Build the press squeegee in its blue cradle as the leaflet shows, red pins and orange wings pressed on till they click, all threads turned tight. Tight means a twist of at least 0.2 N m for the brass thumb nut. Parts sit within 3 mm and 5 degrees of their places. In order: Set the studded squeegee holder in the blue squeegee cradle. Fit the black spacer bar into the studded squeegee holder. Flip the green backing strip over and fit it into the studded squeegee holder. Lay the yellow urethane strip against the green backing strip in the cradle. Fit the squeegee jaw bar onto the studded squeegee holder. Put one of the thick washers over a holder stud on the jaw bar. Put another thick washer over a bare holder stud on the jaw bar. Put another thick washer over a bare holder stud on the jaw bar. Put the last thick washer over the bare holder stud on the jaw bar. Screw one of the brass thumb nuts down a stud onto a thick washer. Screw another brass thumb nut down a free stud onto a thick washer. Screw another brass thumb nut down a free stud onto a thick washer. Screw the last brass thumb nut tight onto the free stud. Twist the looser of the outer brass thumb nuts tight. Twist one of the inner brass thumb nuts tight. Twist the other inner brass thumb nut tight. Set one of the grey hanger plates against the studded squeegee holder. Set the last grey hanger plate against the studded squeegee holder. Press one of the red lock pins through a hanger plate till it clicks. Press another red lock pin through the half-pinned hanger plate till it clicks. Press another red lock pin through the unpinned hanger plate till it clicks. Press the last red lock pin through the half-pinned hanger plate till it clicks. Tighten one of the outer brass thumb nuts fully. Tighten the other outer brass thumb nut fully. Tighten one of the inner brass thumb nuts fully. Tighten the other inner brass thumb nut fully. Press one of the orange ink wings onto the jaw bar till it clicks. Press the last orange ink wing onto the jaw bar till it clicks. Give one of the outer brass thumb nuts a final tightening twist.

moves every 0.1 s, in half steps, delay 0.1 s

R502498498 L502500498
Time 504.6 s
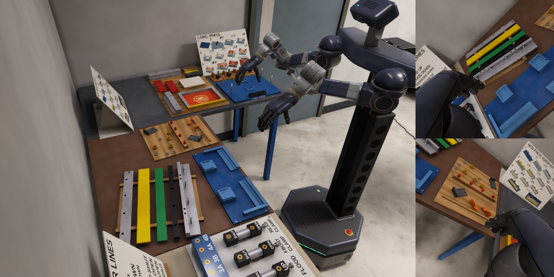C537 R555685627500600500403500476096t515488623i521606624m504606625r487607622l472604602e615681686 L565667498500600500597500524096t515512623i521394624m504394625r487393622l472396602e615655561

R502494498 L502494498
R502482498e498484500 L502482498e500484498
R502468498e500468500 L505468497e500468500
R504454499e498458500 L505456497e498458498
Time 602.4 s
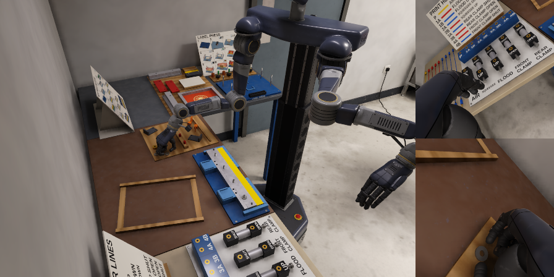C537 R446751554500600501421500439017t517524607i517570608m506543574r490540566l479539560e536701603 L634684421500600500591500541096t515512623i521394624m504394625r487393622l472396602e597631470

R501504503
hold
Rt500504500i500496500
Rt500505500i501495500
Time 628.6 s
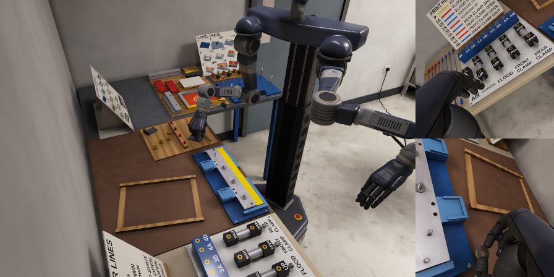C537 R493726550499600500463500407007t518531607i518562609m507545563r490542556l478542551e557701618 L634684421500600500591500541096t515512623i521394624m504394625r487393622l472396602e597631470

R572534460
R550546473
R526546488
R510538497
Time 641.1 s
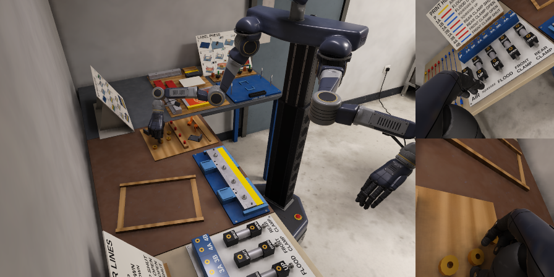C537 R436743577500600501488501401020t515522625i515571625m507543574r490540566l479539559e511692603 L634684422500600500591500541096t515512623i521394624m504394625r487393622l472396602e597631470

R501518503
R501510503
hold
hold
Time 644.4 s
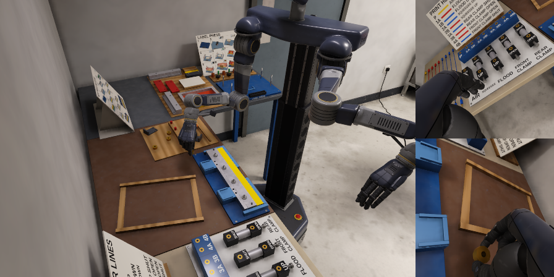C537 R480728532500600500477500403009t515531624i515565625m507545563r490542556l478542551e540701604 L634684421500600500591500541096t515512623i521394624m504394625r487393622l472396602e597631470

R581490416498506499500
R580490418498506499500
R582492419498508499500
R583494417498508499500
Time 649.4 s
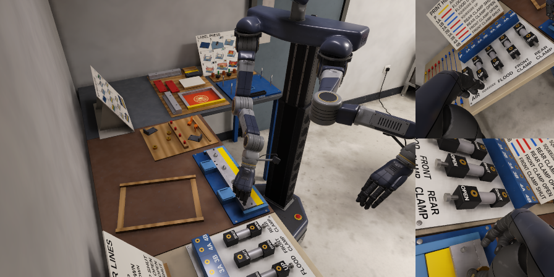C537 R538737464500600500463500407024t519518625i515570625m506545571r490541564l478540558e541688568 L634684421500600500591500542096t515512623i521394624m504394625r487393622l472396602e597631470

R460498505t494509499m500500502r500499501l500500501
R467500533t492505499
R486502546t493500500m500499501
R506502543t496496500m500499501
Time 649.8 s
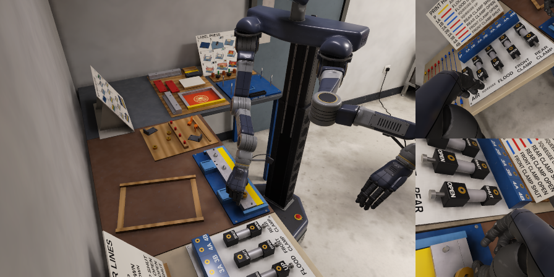C537 R531737466500600500463500407011t515531623i516570625m506544573r490540565l478539559e539688569 L633684421500600501591500541096t515512623i521394624m504394625r487393622l472396602e597631470

R523500530t499495501
R535500515t501496501
R533498497t503497501
R524498479t505499500
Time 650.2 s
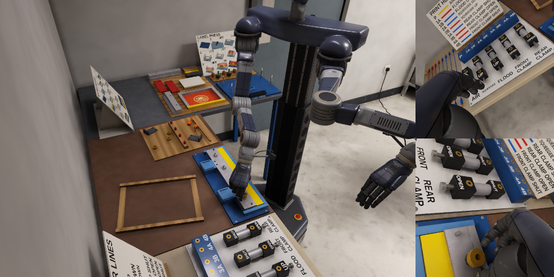C537 R537737471500600500463500407017t511524624i516570625m506543574r490540565l478540559e540692574 L634684422500600500591500541096t515512623i521394624m504394625r487393622l472396602e597631470

R509498469t505501500
R495496466t505505499
R477496470t503508499
R461498478t500511499
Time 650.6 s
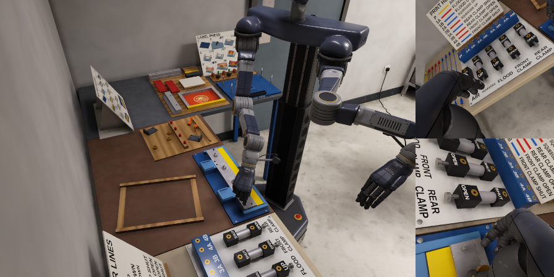C537 R538737464500600500463500407024t519517625i516570625m506543574r490540565l478540559e541688569 L634684421500600500591500542096t515512623i521394624m504394625r487393622l472396602e597631470

R459498502t496510499
R468500531t493506499
R486502546t493501499
R505502544t494496500
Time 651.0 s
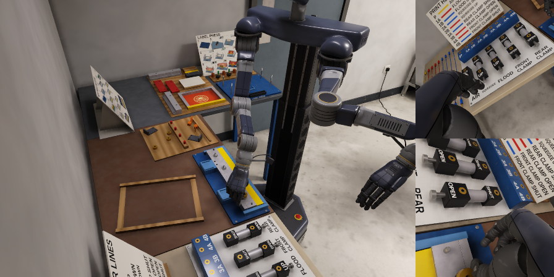C537 R532737465500600499463500407008t518533623i516570625m506543574r490540565l478540559e539688569 L633684421500600501591500541096t515512623i521394624m504394625r487393622l472396602e597631470

R522502533t496492502
R535502521t498489503
R534502499t501489502
R528500480t505492501
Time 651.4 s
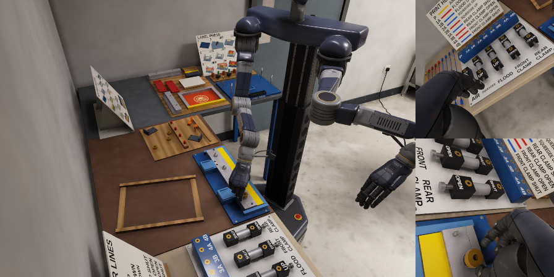C537 R536737471500600500463500407016t509526624i516570625m506543574r490540565l478540559e540692574 L634684422500600500591500541096t515512623i521394624m504394625r487393622l472396602e597631470

R511498468t507497501
R493498466t506503500
R477498470t505508500
R462498480t502512499
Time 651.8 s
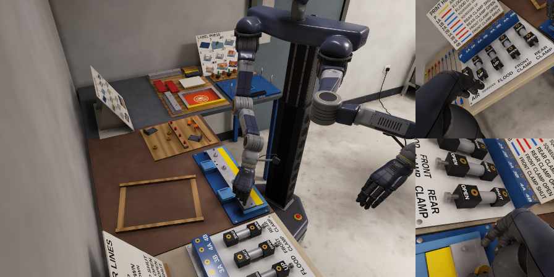C537 R538738464500600500463500407029t517513625i516570625m506543574r490540565l478540559e541688569 L634684421500600500591500542096t515512623i521394624m504394625r487393622l472396602e597631470

R459498502t497514499
R465498528t492514498
R478500543t490508499
R500502547t488500500
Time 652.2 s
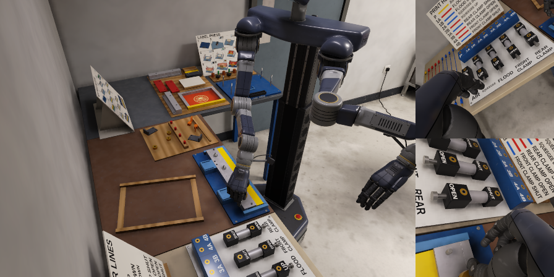C537 R532737465500600499463499407008t522533623i516570625m506543574r490540565l478540559e539688568 L634685421500600501591500542096t515512623i521394624m504394625r487393622l472396602e597631470

R519504536t491493501
R534504525t493489502
R535504502t498487502
R530502481t504488502
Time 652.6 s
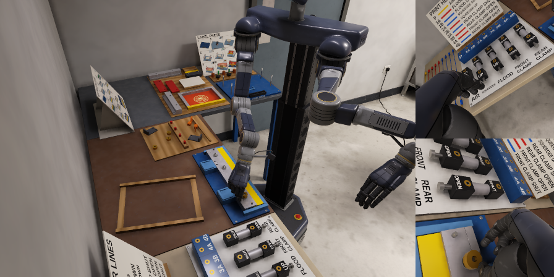C537 R536737471500600500463500407011t506530622i516570625m506543574r490540565l478540559e540692574 L633684422500600500591500541096t515512623i521394624m504394625r487393622l472396602e597631470

R516500467t508493502
R498498463t512501501
R479498469t511508501
R463498478t508516500
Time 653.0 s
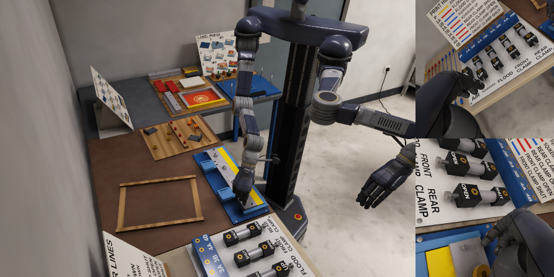C537 R538738465500600501463501407033t514508625i516570625m506543574r490540565l478540559e541688568 L634684422500600500591500542096t515512623i521394624m504394625r487393622l472396602e597631470

R460498500t502520499
R463498527t495518498
R476500542t492516498
R491500543t487508499
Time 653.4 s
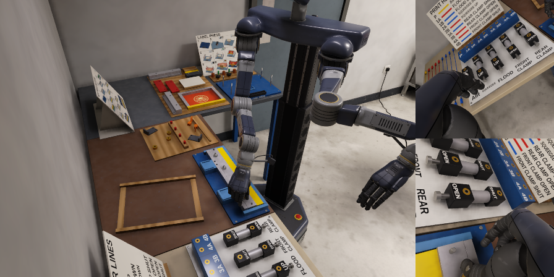C537 R533738465501600499463500407011t531531623i516570625m506543574r490540565l478540559e539688568 L634685421500600501591500542096t515512623i521394624m504394625r487393622l472396602e597631470

R513502541t487496501
R530506534t485488503
R529504525t485479505
Rt488470508
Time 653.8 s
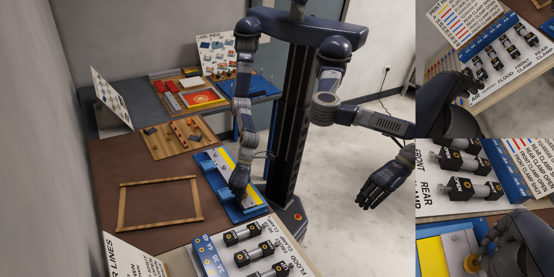C537 R535738470500600498462499407000t516551616i516570625m506543574r490540565l478540559e540692574 L633685421500600501591500541096t515512623i521394624m504394625r487393622l472396602e597631470

Rt491463509
Rt497459508
Rt505465505
R502502501t508493501
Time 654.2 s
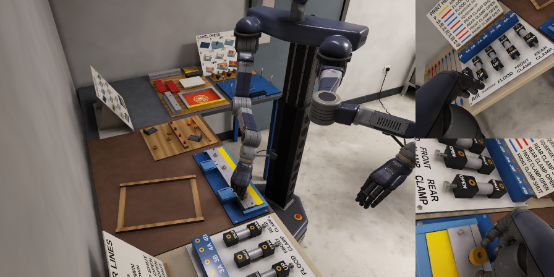C537 R537738472500600500463500407025t506516624i516570625m506543574r490540565l478540559e541693576 L634684422500600500591500541096t515512623i521394624m504394625r487393622l472396602e597631470

R512506508t508510500r500500501
R526512522503498499500t506515500
R506508530m500500501
R472502530503500499500i500497500
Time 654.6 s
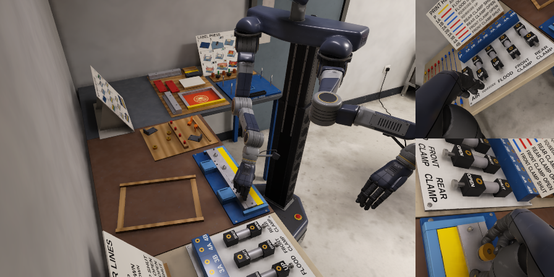C537 R541739474500600500464500407022t514521625i515573626m506543574r490540566l478540559e541693577 L634685421500600501591500541096t515512623i521394624m504394625r487393622l472396602e597631470

R466504507i499494499
R483504475t500501500i499490499
R513504464i499493499
R538504471
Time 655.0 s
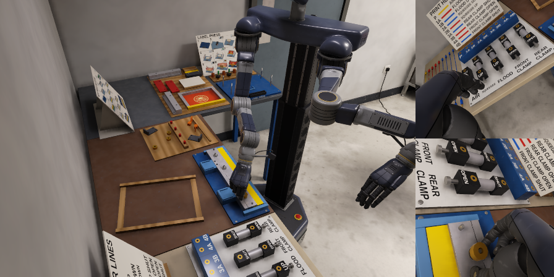C537 R537739472501600501464501407017t515523625i515567625m506543574r490540566l478540559e540693576 L634684422500600500591500541096t515512623i521394624m504394625r487393622l472396602e597631470

R535502504t501501499
R514502539t502502499i501500500
R483502549i500499500
R459502538i501500500
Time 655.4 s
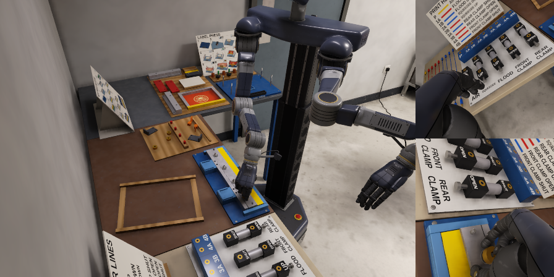C537 R542739474501600501464501407017t515525624i515570625m506543574r490540566l478540559e542693576 L634685421500600501591500542096t515512623i521394624m504394625r487393622l472396602e597631470

R459506509t500499500i499495499
R481506476i500489498
R512504466i500492499
R537502473i499499500
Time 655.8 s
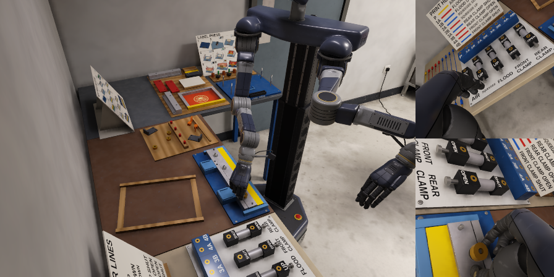C537 R536739472501600501464501407015t515524624i516566624m506543574r490540566l478540559e540693576 L633684422500600500591500541096t515512623i521394624m504394625r487393622l472396602e597631470

R535502502i499501501
R516502538t500501500
R491502550i500497500
R464504540i502490499
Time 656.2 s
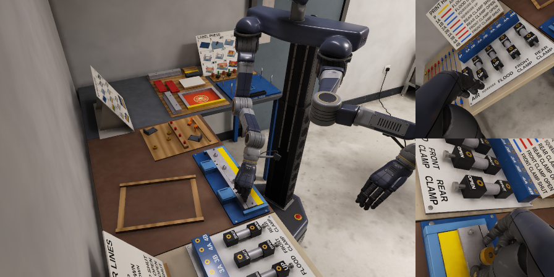C537 R541739473500600501463501407021t515524624i513577626m506543575r490540566l478540559e542693576 L634685421500600501591500541096t515512623i521394624m504394625r487393622l472396602e597631470

R468504508i502489498
R486506474i502488498
R513506464i501490498
R540504472
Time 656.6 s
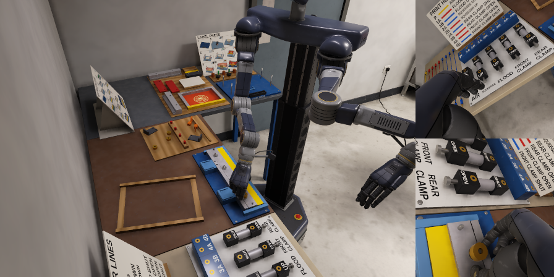C537 R536739473501600501464501407015t515524624i516566625m506543574r490540566l478540559e540693576 L634684422500600500591500542096t515512623i521394624m504394625r487393622l472396602e597631470

R537502505i499500500
R516502540i500502500
R481502548t501501501i499504501
R457502538t501500500i500504501
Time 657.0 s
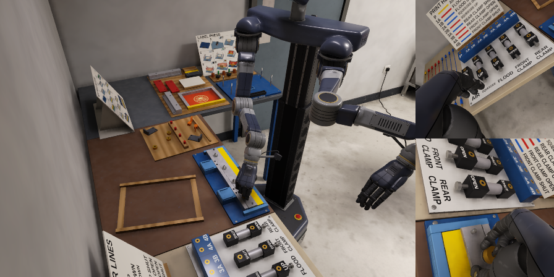C537 R542739474501600501464501407016t515524624i516567625m506543575r490540566l478540559e542693576 L634685421500600501591500542096t515512623i521394624m504394625r487393622l472396602e597631470

R454504509
R474506478i498491499
R511506468i499493499
R539504474
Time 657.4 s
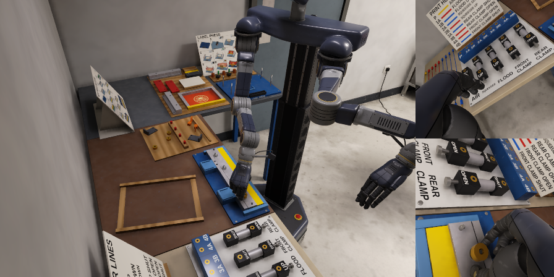C537 R536739472501600501464501407015t515524624i515566625m506543574r490540566l478540559e540693576 L633684422500600500591500541096t515512623i521394624m504394625r487393622l472396602e597631470

R537504505t499500500
R516502538i500501500
R490504547i500497500
R464504540i501490499
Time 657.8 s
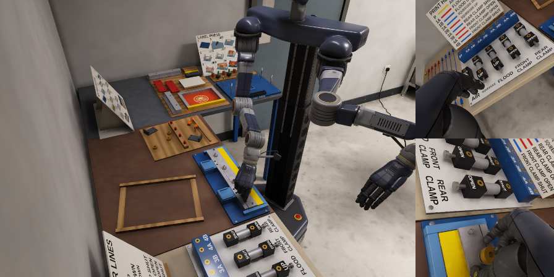C537 R541739473500600501463501407021t515524624i513578626m506543575r490540566l478540559e542693576 L634685421500600501591500541096t515512623i521394624m504394625r487393622l472396602e597631470

R467504509i501489499
R483506475i501488498
R513506464i501490498
R540504472
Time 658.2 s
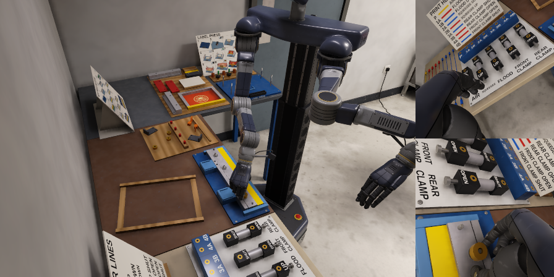C537 R536739472501600501464501407015t514524624i515565624m506543574r490540566l478540559e540693576 L634684422500600500591500541096t515512623i521394624m504394625r487393622l472396602e597631470

R535504504t502501500i500500501
R512502538i500503501
R483502549t502501501i500504501
R456504540t501500500
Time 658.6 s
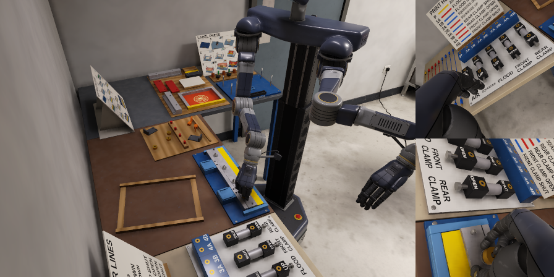C537 R542739474501600501464501407016t515524624i516568625m506543574r490540566l478540559e542693576 L634685421500600501591500542096t515512623i521394624m504394625r487393622l472396602e597631470

R454506509i499498500
R476506477i499490499
R512506466t499500500i499493499
R539506474
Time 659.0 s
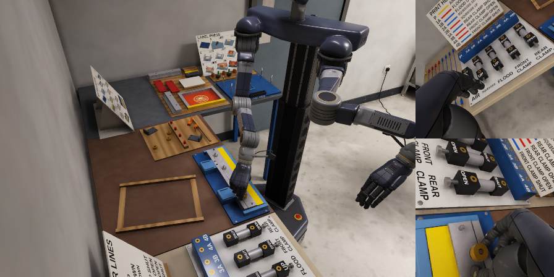C537 R536739472501600501464501407015t516524624i516566625m506543574r490540566l478540559e540693576 L633684422500600500591500541096t515512623i521394624m504394625r487393622l472396602e597631470

R537504505i499502500
R516504538t501501500i500501500
R490504547
R464504542
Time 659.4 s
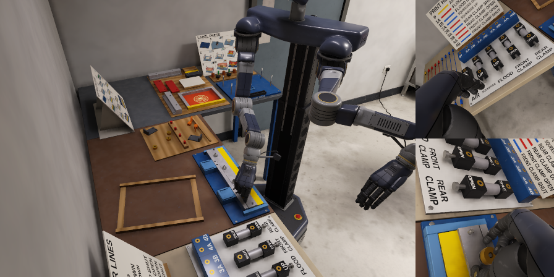C537 R541739472500600501463501407021t514524624i513576626m506543575r490540566l478540559e542693576 L634685421500600501591500541096t515512623i521394624m504394625r487393622l472396602e597631470

R467504528i502490499
R481506517i501488499
Ri501488498
hold
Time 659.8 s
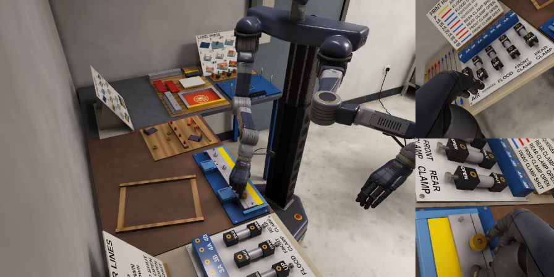C537 R536739477501600500464501407018t515524624i515572626m506543574r490540566l478540559e541695580 L634684421500600500591500542096t515512623i521394624m504394625r487393622l472396602e597631470

R501504509t500498500i501493498
R501490509i501494499
R499470508t500498500
R486460522i501497500
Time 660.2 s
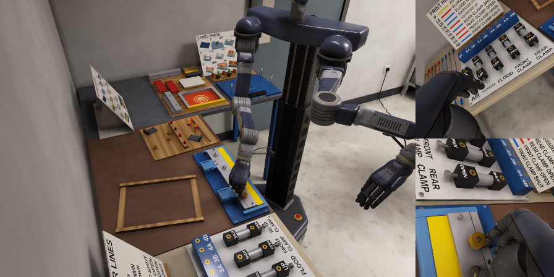C537 R536738478501600502464502407017t515523624i515567625m506543574r490540566l478540559e541695580 L634684421500600500591500541096t515512623i521394624m504394625r487393622l472396602e597631470

R467464544500502500500i501499500
R447476566500506500500i500504501
R430480583500506500500i499506501
R422486593500506500500
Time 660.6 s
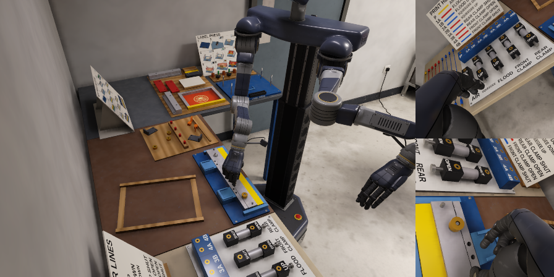C537 R527731488501600501461501408018t515522624i516567625m506543574r490540566l478540559e540697587 L634684421500600501591500542096t515512623i521394624m504394625r487393622l472396602e597631470

R420490594500506500500
R421492595500508500500
R421494597500508500500
R421496597500506500500
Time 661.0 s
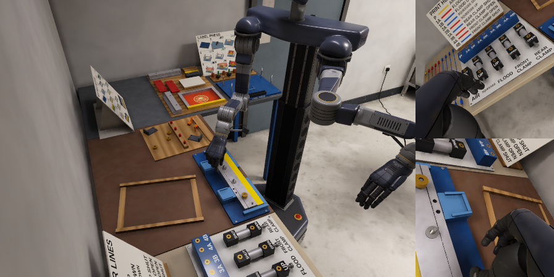C537 R510729509501600501456501410020t515522624i515571626m506543575r490540566l478540559e542701602 L634684421500600500591500541096t515512623i521394624m504394625r487393622l472396602e597631470

R421496597500506500500
R421498597499508502500
R420500594499508502500
R420500594502506501500
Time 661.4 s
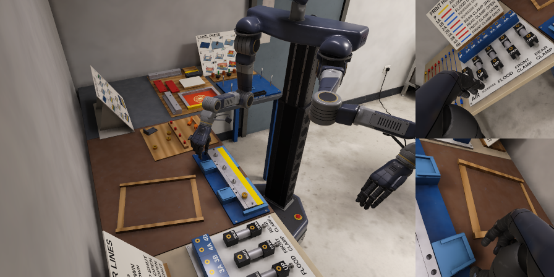C537 R492729530500600500452500412020t515522624i515571626m506543575r490540566l478540559e547702611 L634684421500600500591500542096t515512623i521394624m504394625r487393622l472396602e597631470

R421502597502506501500
R421502597500508500500
R421504597500508500500
R421504595500506500500
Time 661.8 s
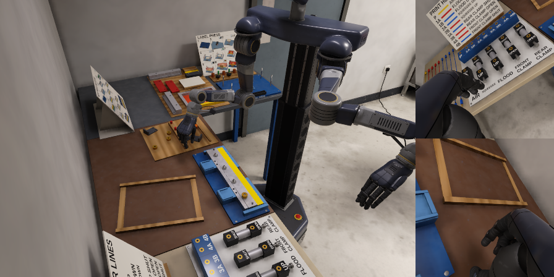C537 R474729551501600500447500415020t515522624i515571626m506543575r490540566l478540559e549702611 L634684421500600500591500541096t515512623i521394624m504394625r487393622l472396602e597631470

R421508597500506500500
R421510597500508500500
R422512593500508500500
R430516583501506503500
